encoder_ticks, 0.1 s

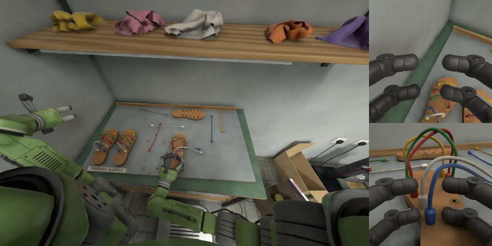R joints -77 -15 33 63 57 108 -25, 399 80 64, 98 -21 -3, -21 -98 0, 22, tips 19 -19 131, 18 19 130, -18 19 131, -18 -19 131. L joints 58 -4 55 101 164 124 -149, 434 557 332, 74 35 -57, 43 -90 0, 22, tips 19 18 130, 18 -19 130, -18 -19 131, -18 19 131. Torso joints 705. Base. Camera 107 7 726, 62 4 -78, 6 -100 0
1167,1875,2422,2760,2699,3278,1769,22,19,-19,131,18,19,130,-18,19,131,-18,-19,131,2712,2001,2671,3197,3909,3464,357,22,19,18,130,18,-19,130,-18,-19,131,-18,19,131,705,0,0,2048

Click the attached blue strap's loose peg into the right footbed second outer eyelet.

1151,1871,2427,2763,2690,3301,1754,22,19,-19,131,18,19,131,-18,19,130,-18,-19,130,2712,2001,2671,3197,3909,3464,357,22,19,19,130,18,-20,130,-18,-19,131,-18,19,131,706,0,0,2048
